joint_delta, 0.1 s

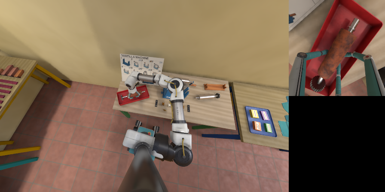R joints 102 -10 -112 77 -76 69 50, 418 234 39, -1 0 -100, -84 -55 1, 50, tips 0 -38 199, 20 19 197, -20 19 198. Torso joints 320. Base. Camera 84 15 1019, 34 10 -93, 28 -96 0

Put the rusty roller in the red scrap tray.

R490498491498491489503485t500515497i493490497m507490497 B500500500
